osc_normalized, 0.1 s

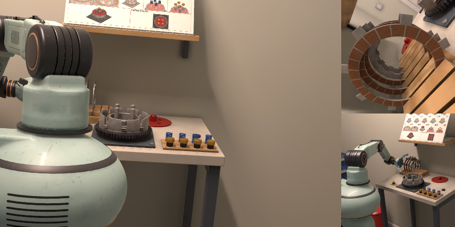R 565 67 82, 1 -100 -5, -1 5 -100, 142, tips 0 -94 139, 82 47 139, -81 47 139. Base. Camera -1040 -140 431, 97 -11 -24, -9 -99 9

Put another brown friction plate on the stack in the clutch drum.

[0.003, -0.020, -0.008, 0.000, 0.000, 0.000, -1.00, 0.000, 0.000, 0.000, 0.000, 0.000, 0.000, 0.000, 0.000, 0.000, 0.000, 0.000, 0.000]
